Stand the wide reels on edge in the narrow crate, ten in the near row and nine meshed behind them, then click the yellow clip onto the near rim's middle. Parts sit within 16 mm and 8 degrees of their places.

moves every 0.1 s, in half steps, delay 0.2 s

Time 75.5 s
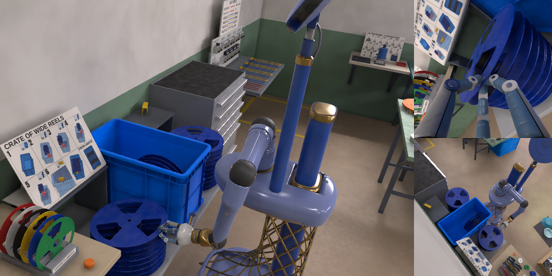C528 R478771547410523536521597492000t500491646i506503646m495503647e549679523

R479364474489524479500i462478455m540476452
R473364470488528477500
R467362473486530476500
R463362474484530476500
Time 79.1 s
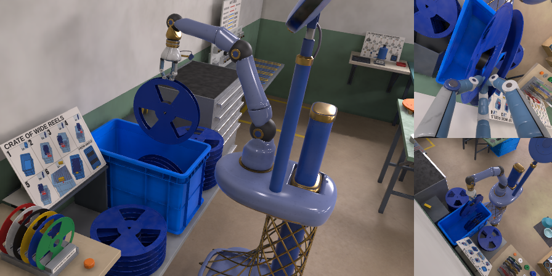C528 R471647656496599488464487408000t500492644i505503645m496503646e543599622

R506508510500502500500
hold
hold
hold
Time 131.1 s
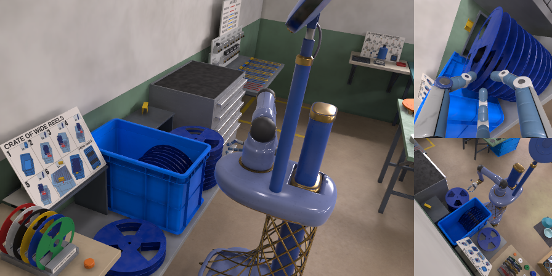C528 R557760708409519536518598493030t500479647i521512646m479512646e591670686

R463500515t500505500i496497500m504497500
R466500512t500505500i496497500m504497500
R472498510t500506500i496498500m504498500e477500503
R482500508t500506500i496498500m504498500
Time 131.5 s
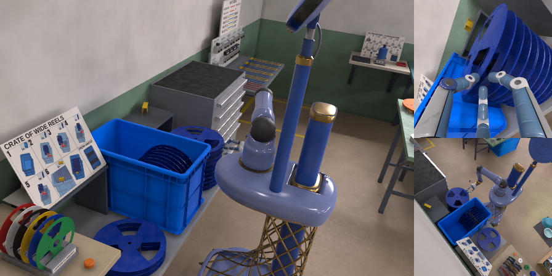C528 R551760711409519536518598493019t500485647i516509646m484509646e588669686

R489500505t500504500i496498500m504498500
Rt500500499i496497500m504498500
Ri496497500m504497500
Ri496497500m504497500
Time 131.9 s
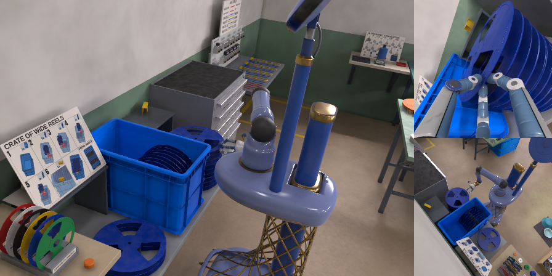C528 R546759712409519536518598493009t500489648i512507647m488507647e584669687

Ri495497500m504497500
R500500500i495497500m505497500
Rt500507497i491495495m509495495
Rt500521487i475485478m525485478
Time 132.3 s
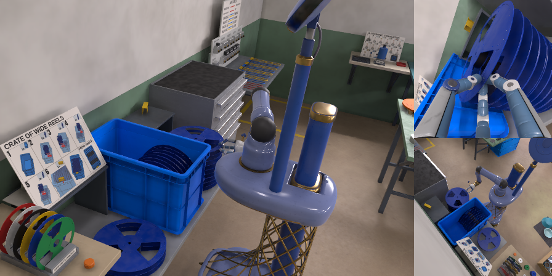C528 R546760712409519536518598493004t500488647i508504647m492505647e584669687

Rt500533476i463479459m537479459
R500496500t500535471i461478452m539478453
R500482500499500498500t500534473i462478454m538478455
R503462501498500496500
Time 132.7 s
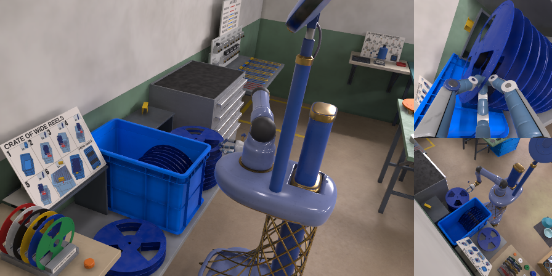C528 R546760712409519536518598493000t500491645i505503646m495503646e584669687

R504436505498498494500
R503414507496494491500
R502390516496488484500
R503374527493480479500e455364454
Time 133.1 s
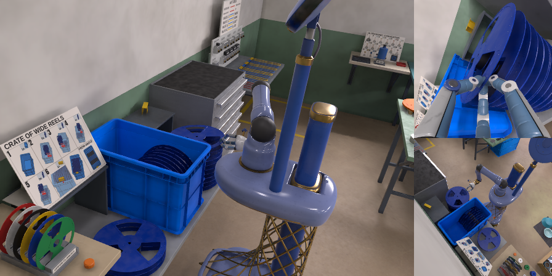C528 R547750713409523535521597492000t500492645i504503646m495503645e583660686

R500368537494474474500e448374443
R496368543492468471500
R490370543493466468500
R485372543496466469500
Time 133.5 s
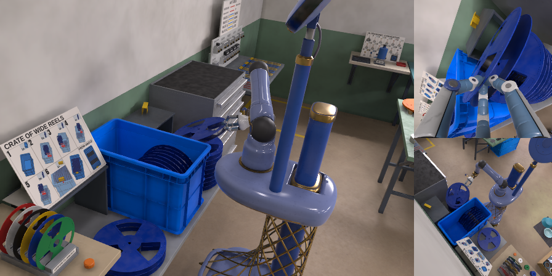C528 R547725718410539521539592492000t500492645i504503646m495503645e575633677

R480376541500466470500
R477378538500466470500
R470380532502468469500
R463386526505468470500
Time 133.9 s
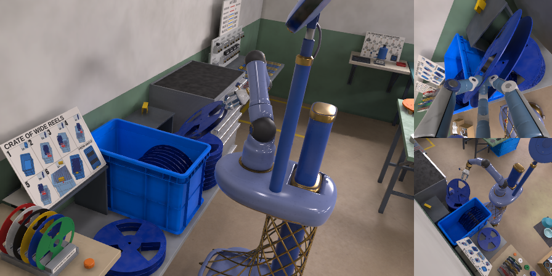C528 R545703725419559501559581500000t500491645i504503646m495503645e567618666

R454394519507466471500
R446404511508466473500
R436414503510466472500
R429420497511466474500
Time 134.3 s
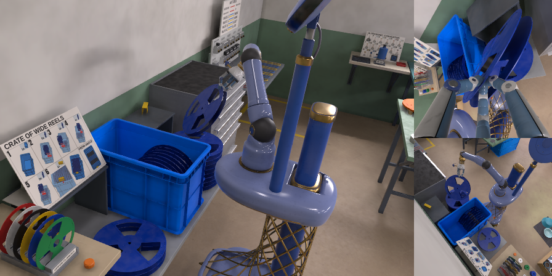C528 R537677731440579484576562521000t500492645i504503646m495503645e561615662

R426426489513466473500
R426432483515466474500
R424434473518466475500
R424438462516466476500
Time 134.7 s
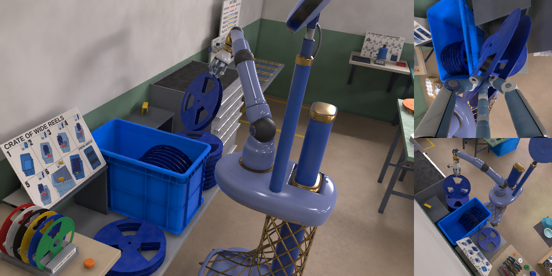C528 R523661730463591479579542545000t500492645i504503645m495503645e554619663

R418448443517466478500
R415456425519464479500
R413462404521464483500
R415468394520466485500e441444384
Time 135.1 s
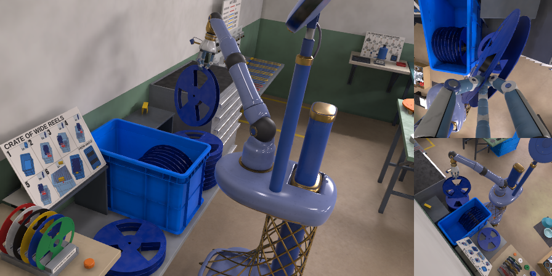C528 R507650721485598486571521568000t500492645i504503645m495503645e545622662

R420476390518468486500e454450383
R426480388518470486500
R436488392517476489500
R447494398514482492500
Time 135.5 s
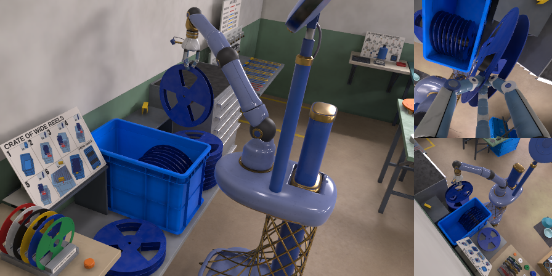C528 R490644699498600498553502585000t500492645i504503645m495503645e533611639

R454504411511486495500
R462512425509488496500
R471520441507490497500
R478524453506494498500
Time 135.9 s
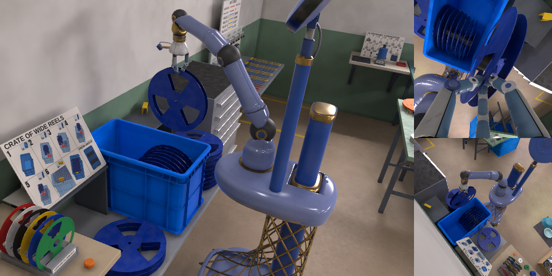C528 R479644679503600508542491591000t500492645i504503645m495503645e532604620

R486522467504496498500
R491518478
R495510489500498500500
hold
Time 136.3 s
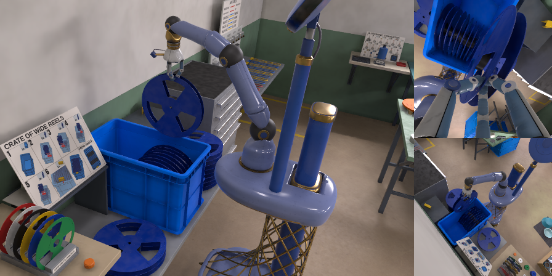C528 R475649670505599512537487592000t500492645i504503645m495503645e534601612

hold
hold
R500512504
R496530510
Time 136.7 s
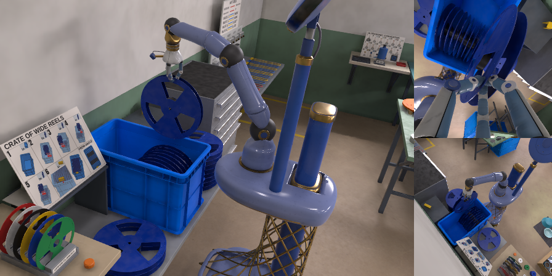C528 R475650670504599512537487592000t500492645i504503645m495503645e534601611

R494550516
R491564521498498501500
R484582524
R477596527498500501500
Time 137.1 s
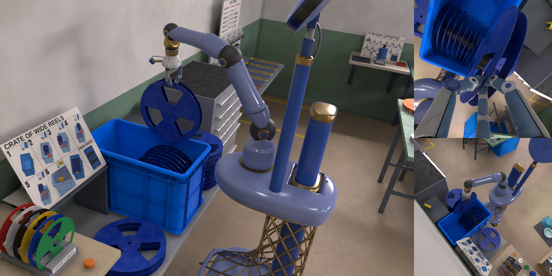C528 R474658672505599512536487592000t500492645i504503645m495503645e532602611

R466604523
R458604519
R455604517
R454602515
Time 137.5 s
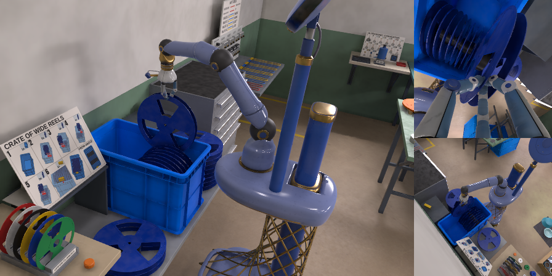C528 R468679677505599510536489593000t500492645i504503645m495503645e525608615

R455602517e448558515
R456602514
R463604511
R473608509
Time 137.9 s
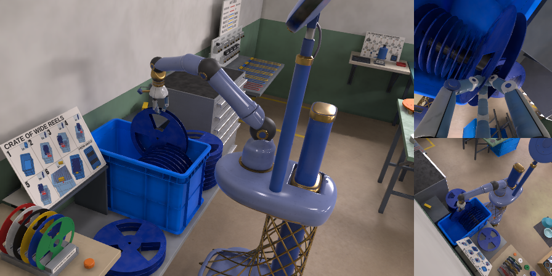C528 R458701680505599510536489593000t500492645i504503645m495503645e514619619

R484610504
R493608499
R498586494499500503500
R496562491
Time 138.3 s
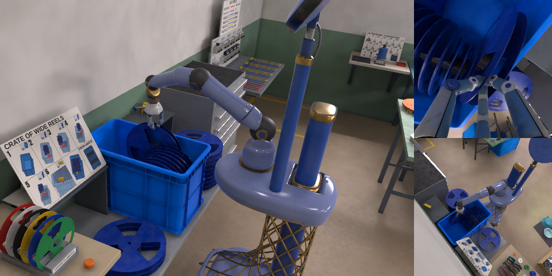C528 R453724682505599510536489593000t500492645i504503645m495503645e506632622

R495542489497500503500
R495534489495500504500
R498526494
R501520497
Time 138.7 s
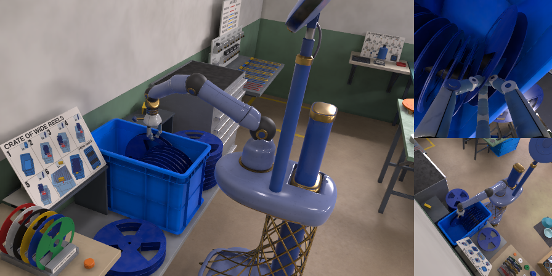C528 R452737680504600508536491593000t500492645i504503645m495503645e503638624

R501516497498500501500
R499514498
hold
hold
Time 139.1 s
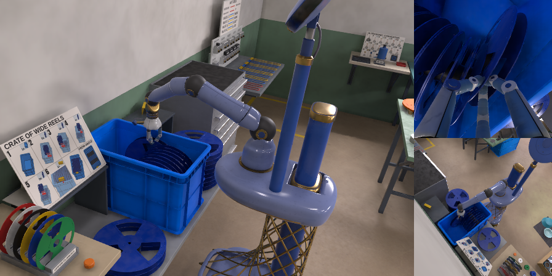C528 R452742679503600507536492593000t500492645i504503645m495503645e502640625

hold
R502504499t500526482i468481469m532482469
Rt500510495i487493492m513493492
Rt500499500i501500500m500500501
R500502500t500499500i501500500m499500500
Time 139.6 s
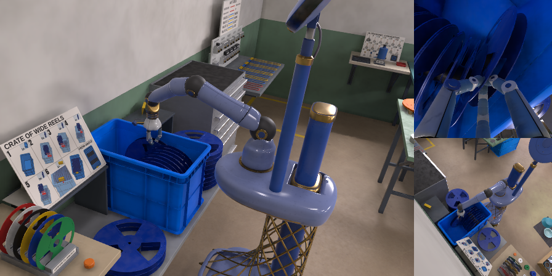C528 R452742679502600507536493593000t500492645i504503646m495503645e502641625

R500492500t500498499i501500499m499500499
R502474499t500498500i501500499m499500499
R509428496494502502500t500495500i505502499m494502499
R525390492489508505500t500486501i513507500m488506500
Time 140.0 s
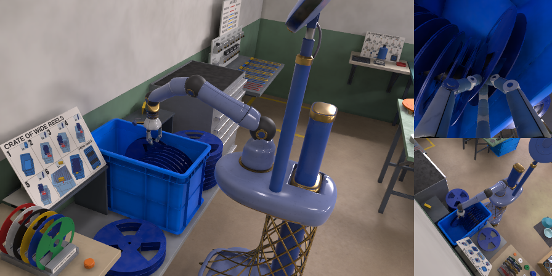C528 R452741679503600507536493593003t500489645i507505646m493505646e502641625

R560388484483518507500t500489501i513507500m487507500
R594410481478528509500t500494501i509505501m491505501
R618440497473534513500m496502501
R628466521469540515500e577438533
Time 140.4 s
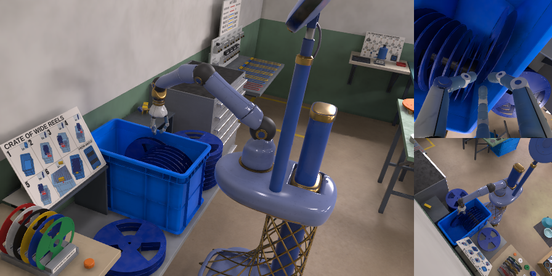C528 R461722677498600498544502590027t500477646i518511646m482510646e509626624

R632482541468542517500e573458550
R631490550470542521500e571472562
R632494553471542525500e572480565
R632496553475542528500
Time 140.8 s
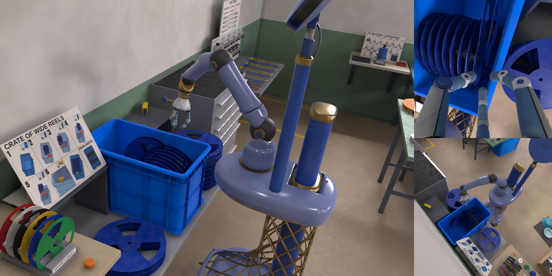C528 R486715681482597481565526571030t500477647i520512647m480511647e526612630

R630498552477542529500
R628500549480542530500
R621512541481542532500
R613524533484542535500
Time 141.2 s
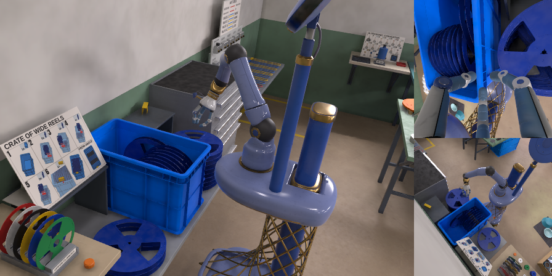C528 R513714691456586474575551542030t500477647i520512647m480511647e541608643

R607536527489542535500
R601542523491542536500
R597544520494542537500
R599546520496542536500
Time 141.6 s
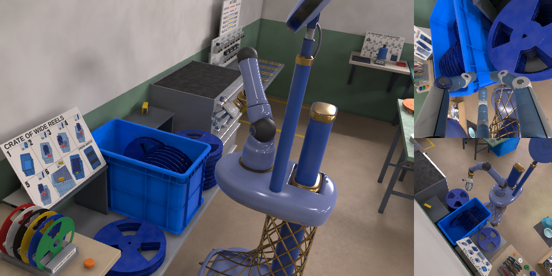C528 R535719698430569483568572514030t500477647i520512647m480511647e556613658

R598548518500542537500
R594556517504540535500
R577580514506538534500e595612556
R557608507507534532500
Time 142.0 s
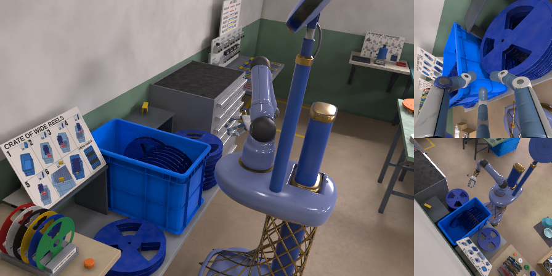C528 R555728703412547506547588495030t500477647i520512647m480511647e575627673

R532628500506528526500
R512634497506522519500
R488616503505516513500
R469588509506512508500
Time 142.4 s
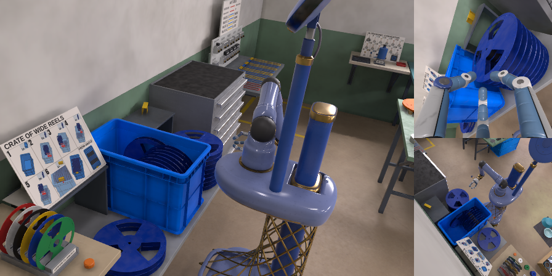C528 R566751705408526528525596490030t500477647i520512647m480511647e594654683

R458552513504508505500
R459526515503506501500
R473508509
R488502503
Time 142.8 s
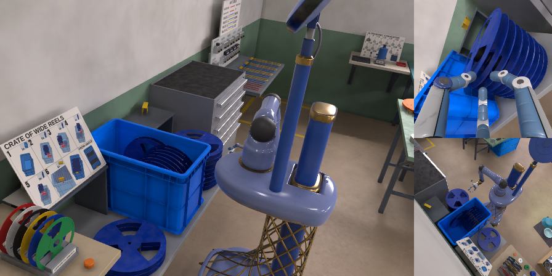C528 R560766708408519536517598493030t500477647i520512647m480511647e599675684

hold
hold
R485500506t500503500i498499500m503499500
R471500514t500505500i496497500m505498500e474500506
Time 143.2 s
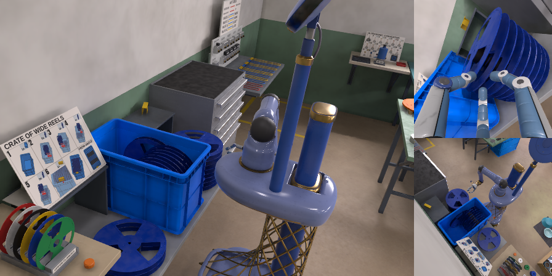C528 R557767709409519537518598493030t500477647i520512647m480511647e597676685

R464500517t500505500i496497500e474498506
R463498515t500505500i496497500m505497500e478496505
R467498514t500505500i495498500m505497500
R472500511t500505500i495498500m505497500
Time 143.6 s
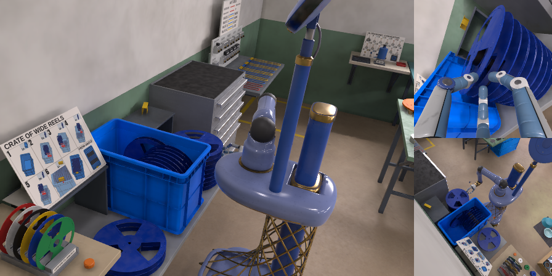C528 R552767711409519536518598493022t500482647i517510647m484510647e594675686

R481500506t500505500i495498500m505497500
R488498503t500505500i495497500m505497500
Rt500499500i495497500m505497500
Rt500499500i495497500m505497500
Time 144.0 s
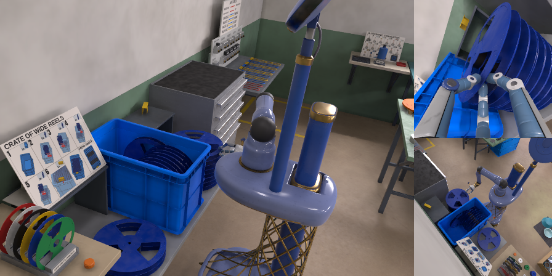C528 R546767713409519536518598493009t500488647i512507647m490506647e591675686

Ri495497499m505497499
Rt500502499i498499499m502498499
R501496502t500516491i481489486m519489485
R501480502499500498500t500529480i467481468m533481467
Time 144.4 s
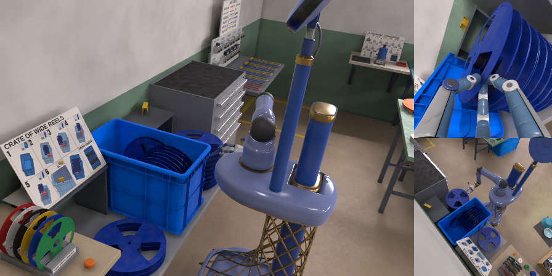C528 R546767713409519536518598493003t500487647i507504647m494504648e590675686

R501460502498498496500t500535472i460477453m540477452
R501438502498496494500i461478454
R502416506496494491500t500532474i462478455m539477454
R504390516496488484500
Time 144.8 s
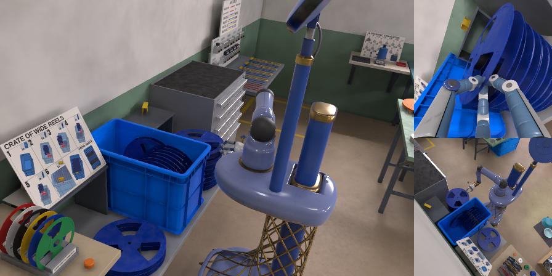C528 R546762714409521536520598492000t500492644i505503645m496503645e590670686

R504374524493482479500i462478456e454362467
R499368535494474474500e442366455
R495370541492468471500
R491370545494466470500
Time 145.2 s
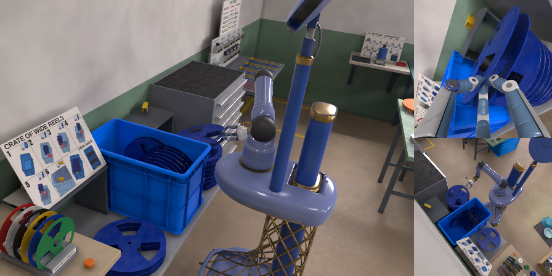C528 R547739717410534526533594491000t500492644i505503645m496503645e583645682

R485372543496466469500
R479376539498466468500
R476378536500466470500
R470380532502466469500
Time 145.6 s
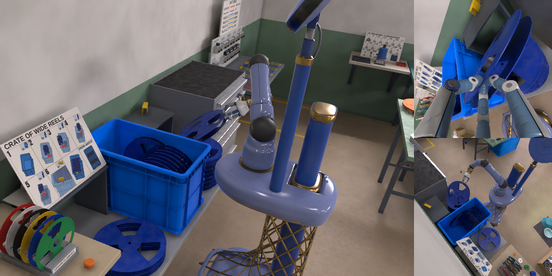C528 R545713725417556504556583498000t500492644i505504645m496503646e573624671

R463384526505466470500
R454390519507466471500
R446396511507466471500
R439404504509466470500
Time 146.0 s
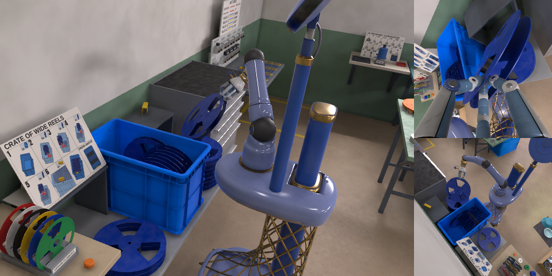C528 R539690730434574487573567515000t500492644i505504645m496503646e565616664

R432412498512466471500
R426418489513466475500
R426420483513466475500
R427424474515466474500
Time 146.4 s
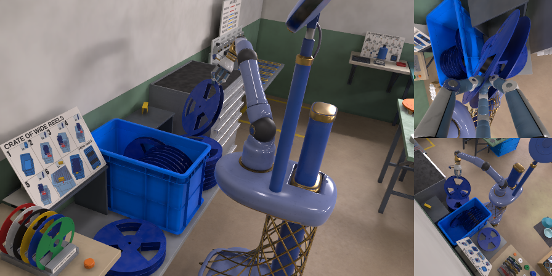C528 R527670731457588480579547538000t500492644i505503645m496503645e557617662

R425428464518466475500
R422436443519466479500
R418444423518466480500
R420452405518466482500
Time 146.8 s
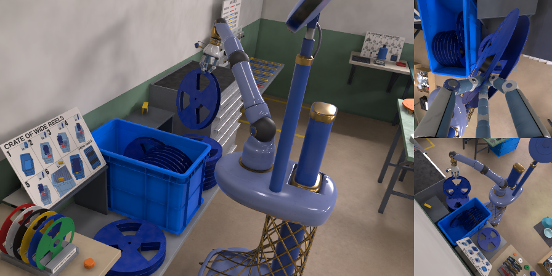C528 R512655725480597484574526562000t500492644i505503645m496503645e548620661

R420460397519466483500m538477454
R426466388518468486500t500532475e465450389
R431472386519470488500e477456393
R442482390515474489500e494460403
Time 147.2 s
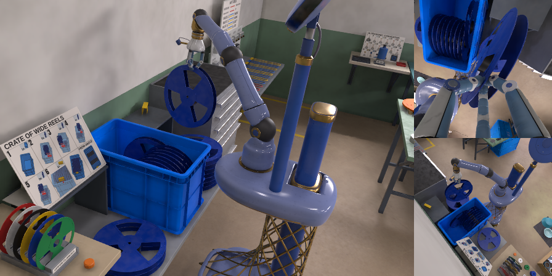C528 R495646705495600495558507581000t500492644i505503645m496503645e537611645

R452490399512480493500e505468418
R461502412510484494500e509474433
R465512421508488494500
R474518437506492498500
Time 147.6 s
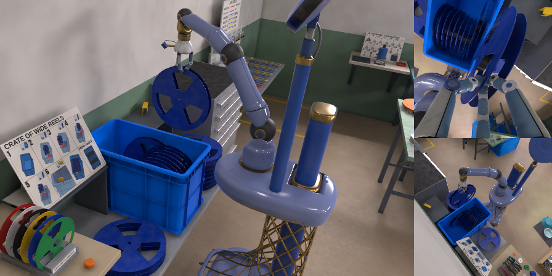C528 R484643683502600506544494590000t500492644i505503645m496503645e535603624

R482520451504494498500t500532474
R488520466504496498500
R490516476502496499500
R495508489
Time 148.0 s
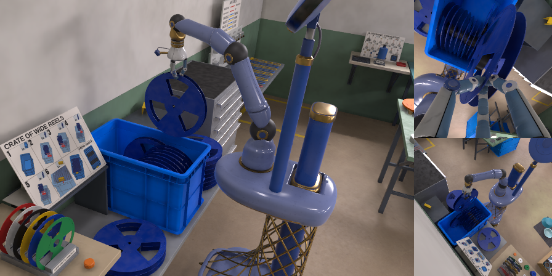C528 R479648671504599510538489592000t500492644i505503645m496503645e538599614

hold
hold
R500498500
R500502500
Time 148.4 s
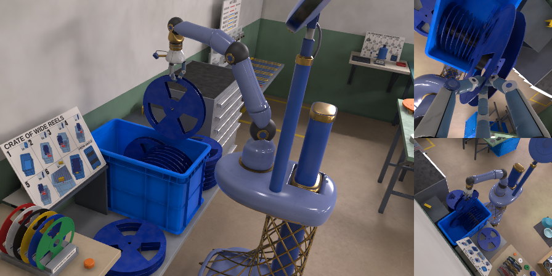C528 R478650669504599511537488592000t500492644i505503645m496503645e539599613

R503514507502500499500
R508528514504498498500
R509534518504498498500
R509534518504498498500
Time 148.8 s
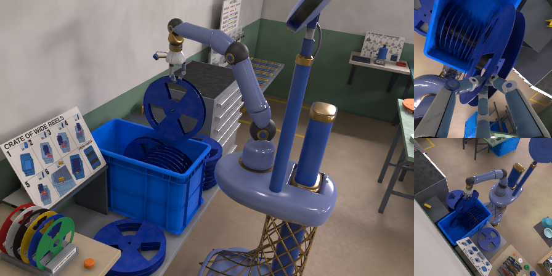C528 R478652670504599512536488592000t500492644i505503645m496503645e539599613

R509524518504500498500
R507512517504500498500
R506506515504500498500
R505508513504500500500
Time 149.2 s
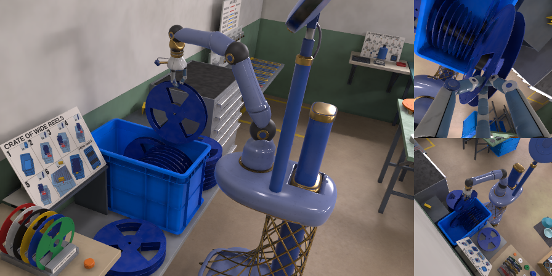C528 R480658674506599514535485592000t500492644i505503645m496503645e539599613

R503512507504500500500
R503516501
R502528499
R500544500
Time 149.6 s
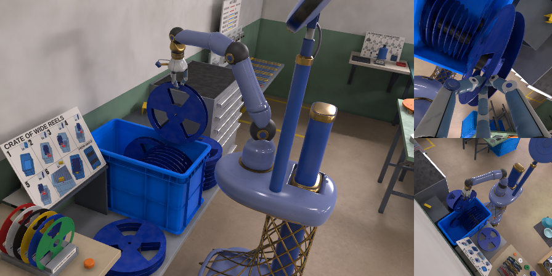C528 R481661676506599516535483592000t500492644i505503645m496503645e539599613

R500568500
R501588497
R501598497
R502598499
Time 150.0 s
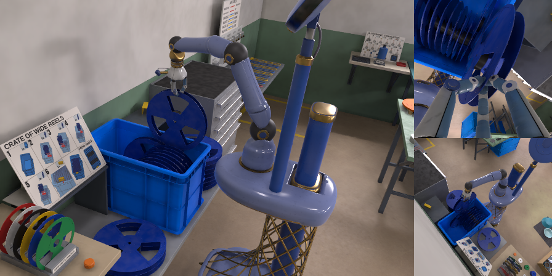C528 R481673676506598516535483592000t500492644i505503645m496503645e538599613

R502598499
R502596499
R502598499
R502598499
